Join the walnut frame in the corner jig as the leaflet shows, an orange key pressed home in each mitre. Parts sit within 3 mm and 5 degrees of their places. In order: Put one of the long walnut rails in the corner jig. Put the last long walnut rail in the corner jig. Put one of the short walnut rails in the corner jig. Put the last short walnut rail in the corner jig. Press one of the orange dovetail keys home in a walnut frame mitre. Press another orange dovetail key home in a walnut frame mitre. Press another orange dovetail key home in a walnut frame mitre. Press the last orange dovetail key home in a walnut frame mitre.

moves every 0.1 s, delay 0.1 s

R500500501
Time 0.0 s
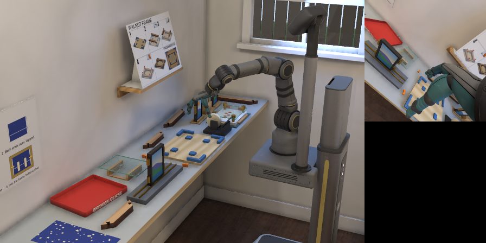C523 R512715781500600500411500545080t513490603i518589604m503590605e604673813

R500500509t500506501i500494501m500494500
R501501520499499499500t500511501i500489501m500488500
R502503540499498498500t500511501i500488501m500488500
R503505559498496497500t500512500i500489500m500488500
R504506573498495496500t500504500i500498500m500499500
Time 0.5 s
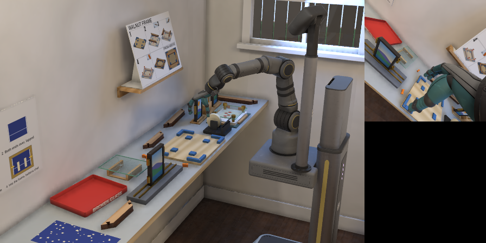C523 R513715788501600500410501544064t513500605i518577606m503578605e607671817

R505507581498494496500t501517500i500490500m500494500
R505509583498494495500t500503500i500497500
R505511583498494495500t500502500i500497500
R504513575498495496500t500507499i500495499m500496499
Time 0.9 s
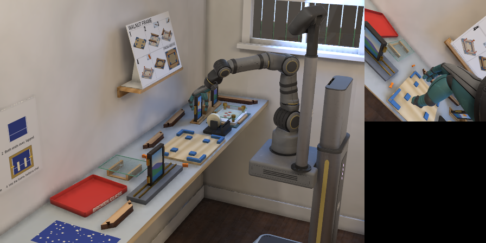C523 R514718812506600498408506538047t513511605i518570606m503572605e614671824

R504515563499496497500t500499500i500500499m500499500
R503513544i500501500
R502509525500499499500
hold
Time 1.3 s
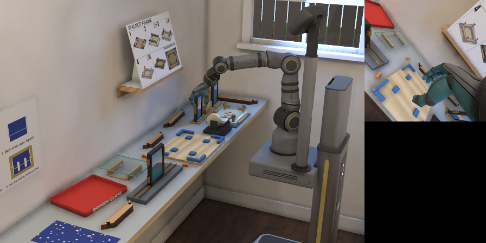C523 R516722830509600496407510534047t513510605i518570605m503570605e615671825

hold
hold
hold
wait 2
B502497500
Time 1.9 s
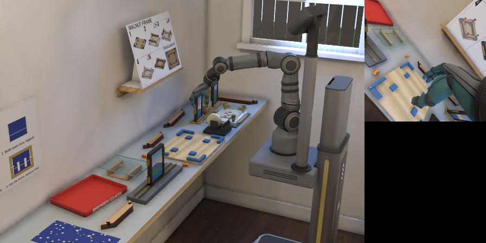C523 R516723832510599497407510534048t513509605i518570605m503570605e615671825

B507488500
B514475500
B521463500
B527454501
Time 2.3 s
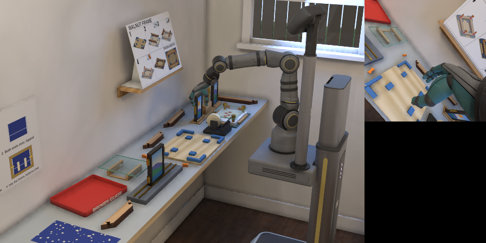C523 R515723842510599497407510534048t513509605i518570605m503570605e615671836

B530448501
R499500501 B532445501
B531446500
B529449500
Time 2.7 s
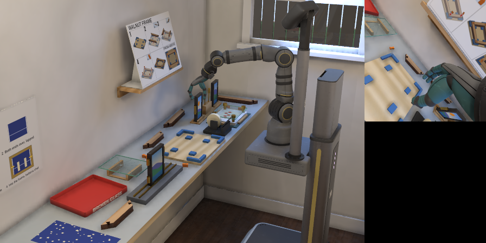C523 R514723867510599496407510534048t513509605i518570605m503570605e613671861

B526456500
B521465501
B514476501
hold
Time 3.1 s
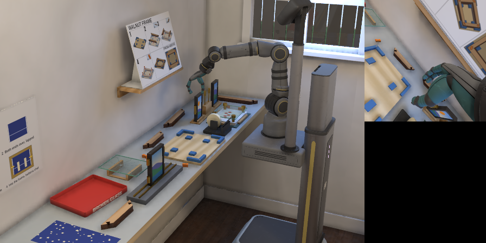C523 R513723885510599496407510534048t513509605i518570605m503570605e612671878

hold
hold
hold
hold
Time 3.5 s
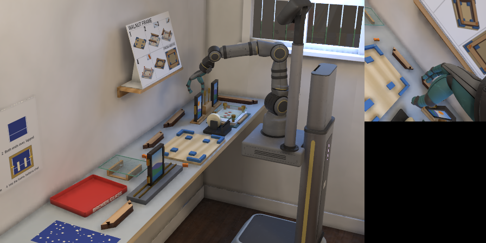C523 R513723885510599497406510534048t513509605i518570605m503570605e612671879

hold
hold
R502494511
R504487523
R508476541
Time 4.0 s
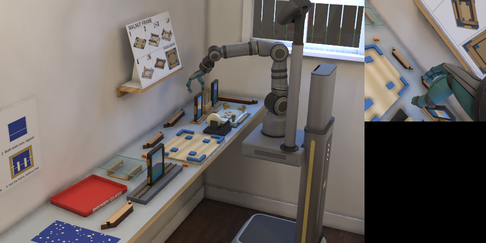C523 R513721887510599497407510534048t513509605i518570606m503570605e612671879

R511467554
R513461564
R514459569
R514458571
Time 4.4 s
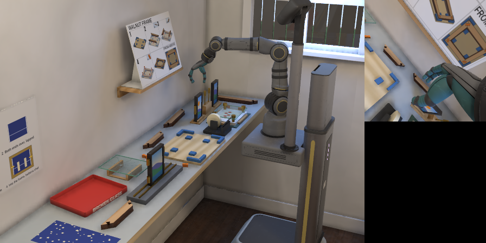C523 R517711905509599496407510534048t513509605i518570606m503570605e613671880

R514459571
R513461572
R510467573
R502482574
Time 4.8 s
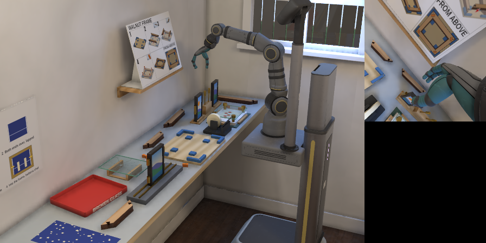C523 R521698927510599496407511534048t513509605i518570606m503570605e603672880

R492502571
R480529559
R471550543
R466565526
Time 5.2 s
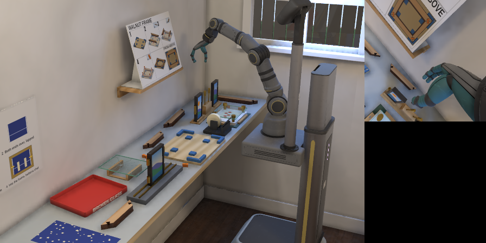C523 R516703947510599496406511534048t513509605i518570606m503570605e586678887

R464571514
R464574506e474516500
R463575503
R463575501
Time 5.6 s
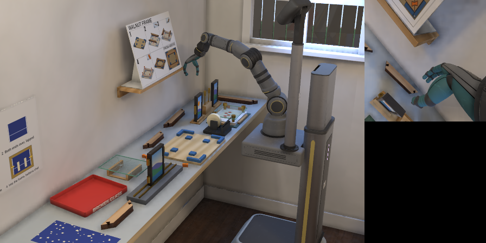C523 R505725950510599496406511534048t513509605i518570606m503570605e578683888

R463576501
R464576500
R464575501
R467572500
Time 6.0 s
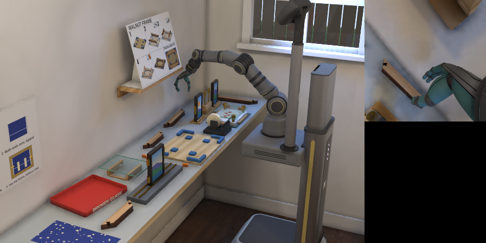C523 R494748951510599496406511534048t513509605i518570606m503570605e569691891

R470566500
R477554500
R484541499
R490527500
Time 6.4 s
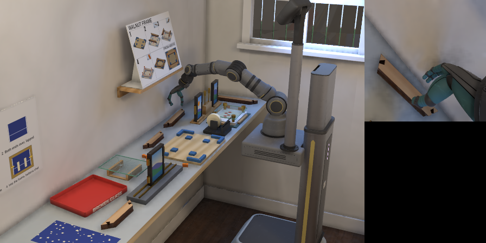C523 R486767951510599496407511534048t513509605i518570606m503570605e562701894

R494517499
R497509500
hold
R500502500
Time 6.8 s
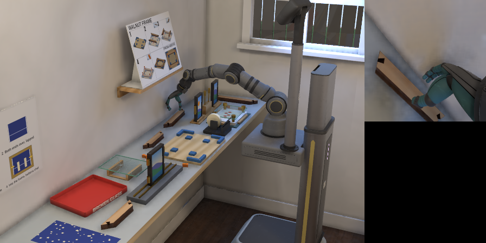C523 R484771951510599497407510534048t513509605i518570606m503570605e561703895

hold
hold
hold
hold
R501508500
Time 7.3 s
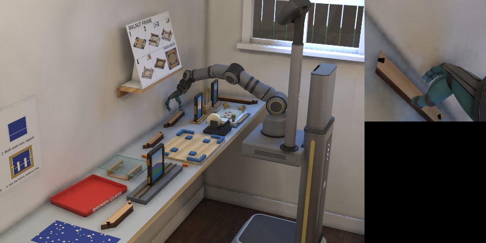C523 R484771951510599497407510534048t513509605i518570606m503570605e561703895

R502518499
R503527499500501500500e495507499
R502529499t500502500i500498500m500497500e494509499
R502525499t500508500i500492500m500492500
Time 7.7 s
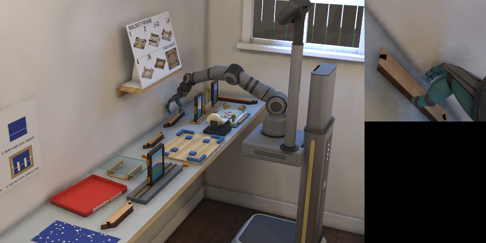C523 R485778951510599496407510535048t513509605i518570606m503570605e560705895

R501519500t500501500i500497500m500497500
R501511500t500510498i500494499m500497499
Rt500501500i500497500m500498500
Rt500504500i500495500m500495500
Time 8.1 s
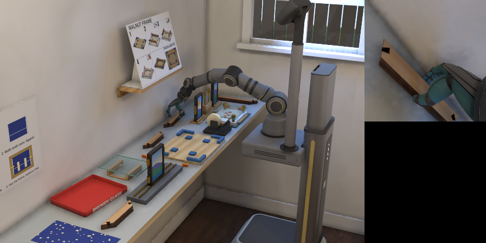C523 R485783950510599497407510535035t513516604i518563605m504565605e559706895

Rt500498500i500496500
Rt500501500i500498500m500498500
Rt501515497i500490498m500496499
Rt502529491i499482495m500492497
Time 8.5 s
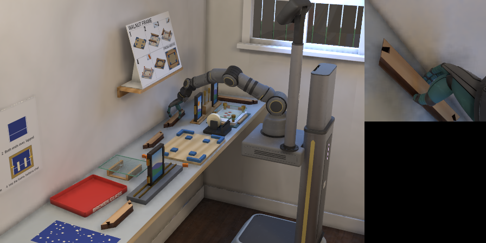C523 R485783950510599497407510535031t513517604i518560605m504561605e559706895

Rt504536486i499477492m500489496
Rt503532487i499478492
Rt503531488m500489496
Rt503527491i500481494m501490497
Rt502523493i500483496m501491498
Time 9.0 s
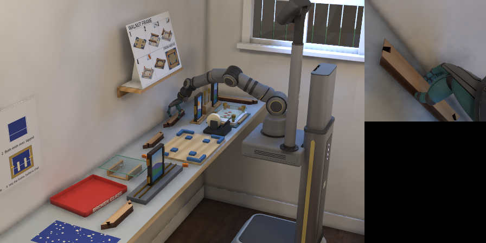C523 R485783950510599497407510535028t513519604i517560605m503560605e559706895

Rt501518496i500487497m500494499
Rt501513497i500490498m500496499
R500493499500499500500t500508499i500494499m500498500
R501482497500497500500t500506499i500495499
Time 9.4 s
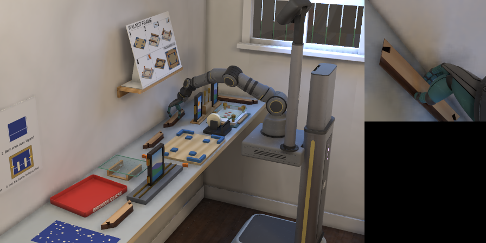C523 R485783950510599497407510535029t513518604i518560605m503561605e559706895

R505467486500491500500t500505499i500496499
R512455470500481500500t501507499i500495499m500497499
R518449453500471500500t501510498i500493498
R522449441500463500500t501514497i499491498m500495498
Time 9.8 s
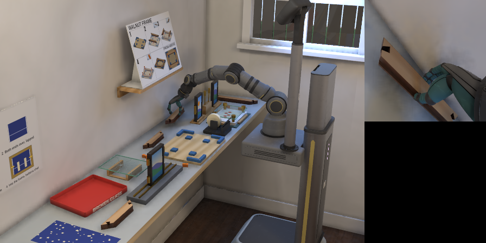C523 R487773945510600498403510524030t513517605i518560605m504561606e564697892

R524453435500457500500t501516496i499490497
R524457434499454500500t502517496i499489497m500495498
R523462435499452500500t502518495i500488497m500495498
R523465438499452500500t502519495m500494498e523481489
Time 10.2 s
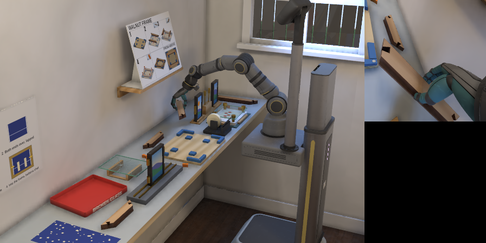C523 R494759926509600503402510480029t513518604i517559605m503560605e575685888

R522469439499451500500i500487497
R522472440499451500500
R522476441499451499500
R522479442499451499500
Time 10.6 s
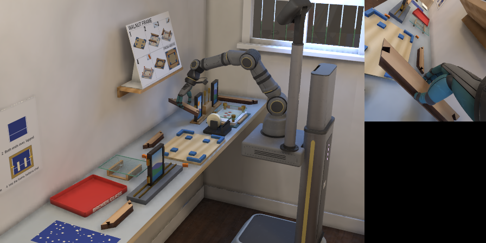C523 R500750907506600507425509434029t513518604i518560605m503560605e581681885

R522481442499452499500t501518496i499488497
R522484441499452500500
R523487440499451500500t501517496m500495499
R523490440499451499500t501516496i500489497
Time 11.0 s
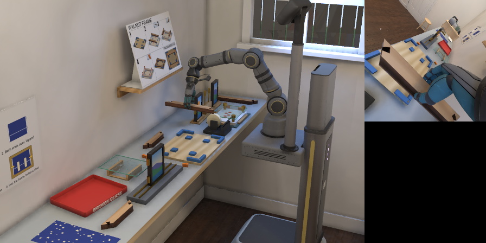C523 R507744888503600509468509406029t513518605i517560605m503560605e583679882

R523493439499451499500t501515497i500490498
R523497438499452499500t501514497m500496499
R524504437499452499500i500491498
R524512436499452499500t501513497
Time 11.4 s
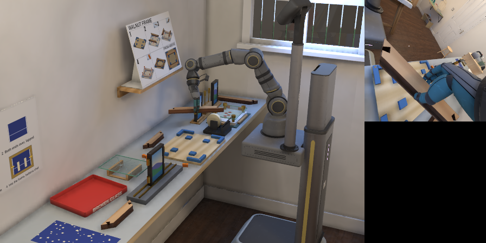C523 R514742869498600509519509402029t513518605i517560605m503560605e582679878

R523525439499452499500t501512497
R521541443499453500500i500492498e483511477
R518554454499456500500t501511498
R514563466500460500500t501514497i500491498
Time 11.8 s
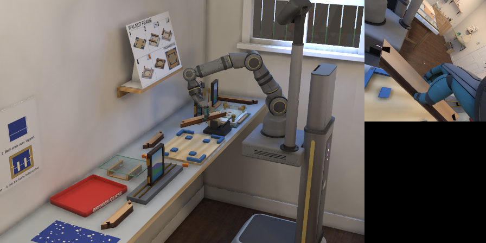C523 R521751850495600506565508425029t513518604i518560605m503560605e578682871

R510560479500468500500t501516496i500489497m501495498
R506550489500476500500t501517496
R503536495499485500500t501518496i499488497m500494498
R501524498499491500500
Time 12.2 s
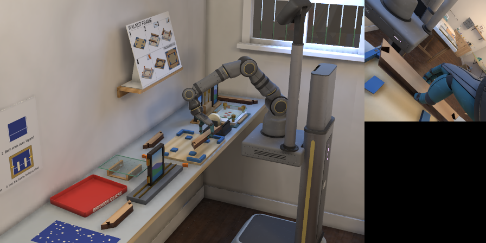C523 R524769843493600504587508451029t512518604i518559605m504560605e571688867

R501514500500495500500t502519495i499488497
hold
Rt502518496
Rt502517496
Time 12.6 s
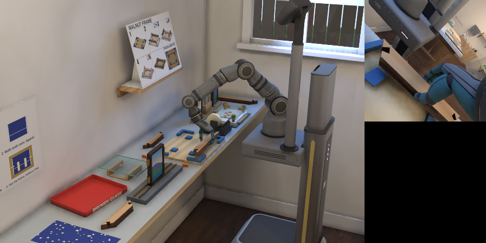C523 R524774842493600504590508457029t512518604i517559605m503560605e569689867

Ri500489497
Rt502516496
R500499501i500489498m501495499
hold
Rt501515497i499490498
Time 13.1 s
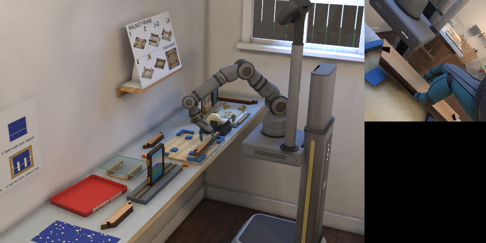C523 R524774842493600504590508457029t513518604i518560606m504560605e569689867

hold
Rt501513497i499491498m500495499
Rt501512497m500496499
Ri500492498
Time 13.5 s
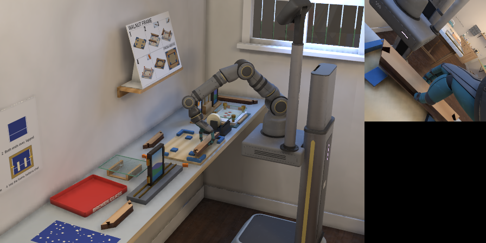C523 R524774842493600504590508457029t513518604i517560606m504560605e569689867

Rt501511498
Rt501512498
R501499502t501514497i500490498m500495499
Rt501515497
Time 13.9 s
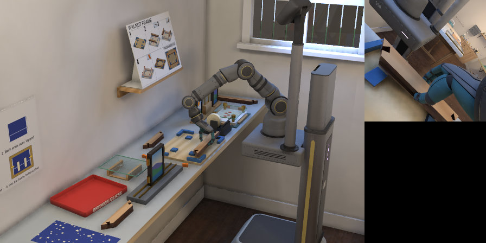C523 R524774842493600504590508457029t513518604i518559605m504560605e569689867

hold
hold
R500499501t501513497i499492498m500496498
Rt501511498
Rt501510498i500493498m500497499
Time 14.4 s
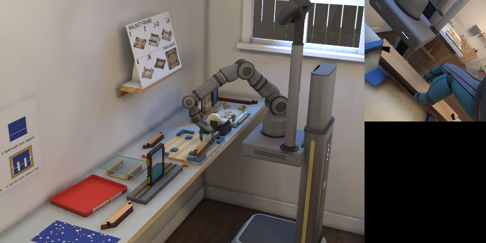C523 R524774843493600504590508457029t513518604i518560606m504560605e569689867

Rt501511498i500492498
R501500502498501500500t501513497i500491498m500496499
R502502503497501500500t501515497i499490498m500495499
R502503504496501499500
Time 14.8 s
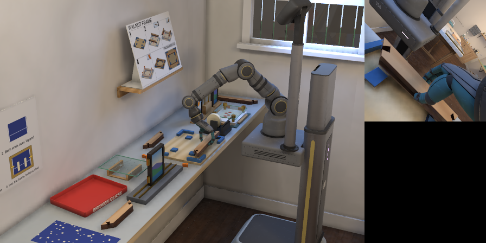C523 R524774843493600503590508456029t513518604i518560605m504560605e569689867

R502503504496501499500
R501504503t501514497
R501505502t501513497i500491498
R502505501t501511498i500492498m500496499
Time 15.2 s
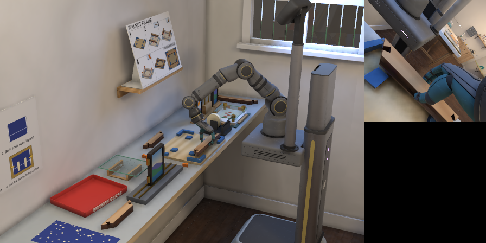C523 R525776843494600500589505455029t513518605i517560606m504560606e569689868

R503504500
R504502499t501510498
Rm500497499
R502502500
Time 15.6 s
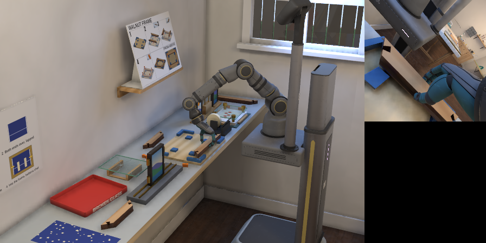C523 R525777843494600499589505455029t513518605i518560605m504560606e569689868

R501504500t501512498m500496499
R501506501t501513497i500492498
R500506501
R500506501
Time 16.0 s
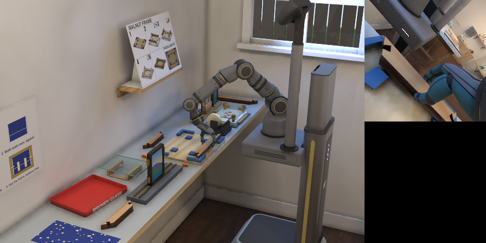C523 R526778843494600499589505455029t513517605i518559605m504560605e568690868

R500505501t501514497
Rt501516496i500491498
Rt501513498i500493499
Rt501504500i500498500m500499500
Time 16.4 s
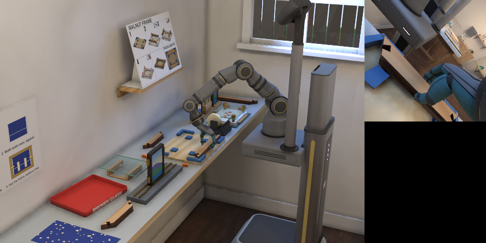C523 R525779843494600499589505455029t512517604i518559605m503560605e568690868

Rt500499500i500501500m500501500
R500501501t500499500i500501500m500501500
Rt500498500i500502500m500502500
R500499501t500498500i500502500m500503500
Rt500494500i500506500m500506500
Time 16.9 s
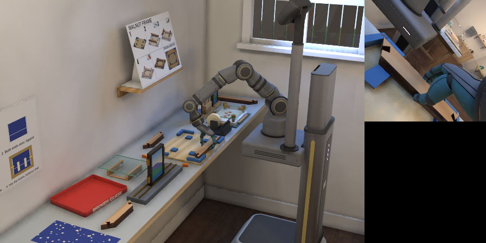C523 R525780843494600499589505455034t512515605i518562605m503562606e568690868

Rt500496500
hold
hold
hold
R501487503500502500500
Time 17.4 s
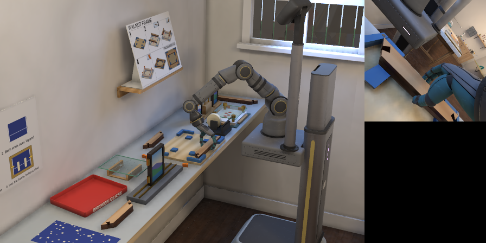C523 R525780843494600499589505455043t512511605i518567605m503567606e568690868

R502474509500505500500
R507462526501514500500
R513458546501524499500t500498500i500502500m500502500
R518459563501533498500t500497500i500503500m500503500
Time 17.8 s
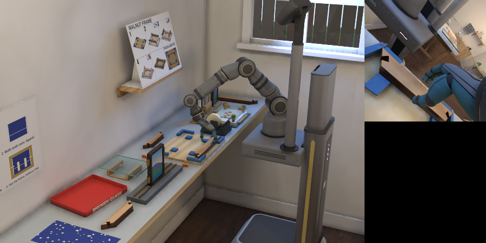C523 R527771849494600501583506445044t512511605i518567605m503568606e574685872

R520463572501540498500
R521468575501544497500
R521472575501546497500
R521475572500547497500
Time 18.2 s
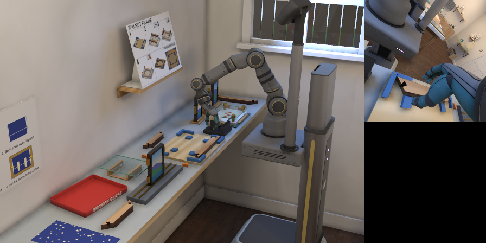C523 R533760872497600504551505414048t512508605i518570605m503570606e587677879

R520477569500548497500
R519478566500548497500
R518479564500548497500
R517479562499548497500
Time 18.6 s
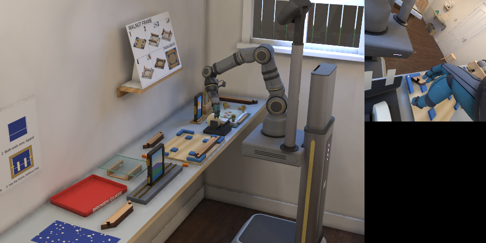C523 R539753893502600504502504400048t512508605i518570605m503570606e597673883

R516480561499548497500
R516481560499548497500
R516483559499548498500
R516485559499548498500
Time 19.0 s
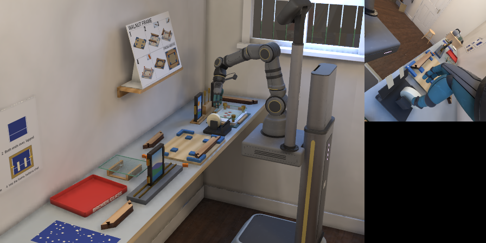C523 R545747911506600500451503413049t512508605i518570605m503570606e603672884

R517488558498548499500
R517490559498548499500
R517493558498548499500
R516496559498548499500
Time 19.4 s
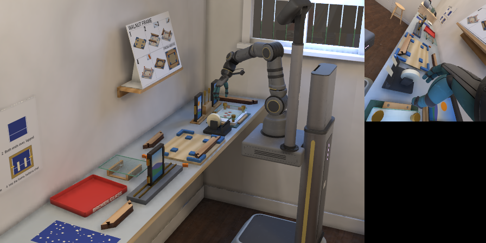C523 R550743929506600494414502449049t512508605i518570605m503570606e606672885

R516499558498548499500
R517502559498548500500
R517504559498549500500
R517507559498549501500
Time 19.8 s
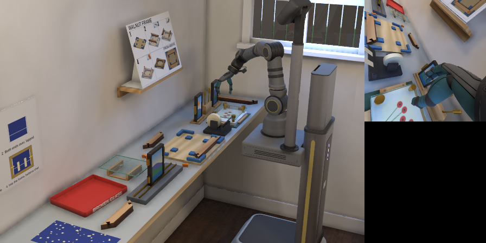C523 R555744947503599489400502498049t512508605i518570605m503570606e607672887

R517510558498548501500
R518513558499548501500e488504510
R518515559499548502500
R518517560499548502500
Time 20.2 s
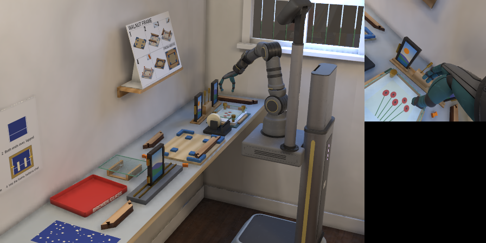C523 R560747965495599487413502549049t512508605i518570605m503570606e604673890

R518518561499549502500
R518519562500549502500
R518520563500549502500
R518521566501548502500
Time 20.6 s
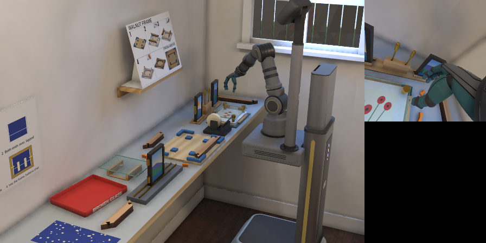C523 R566753985486599490449502586049t512508605i518570605m503570606e596677896

R519522569501548502500
R520524573501547502500
R520525575501546502500
R520526574502542501500
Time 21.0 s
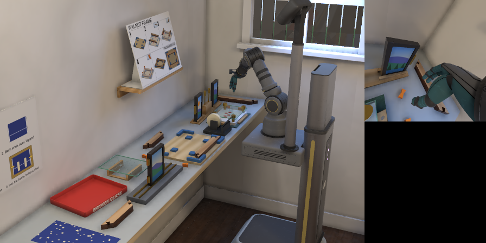C523 R572759999481598498499502600049t512508605i518570605m503570606e583688908

R518527568502537501500
R513525555502528501500
R509523540502520500500
R505518525501512500500
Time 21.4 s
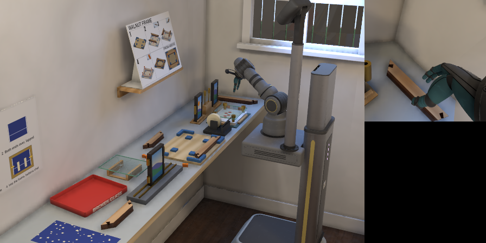C523 R578767999480598506533501594049t512508605i518570605m503570606e577707921

R503514515501508500500
hold
hold
R499502501
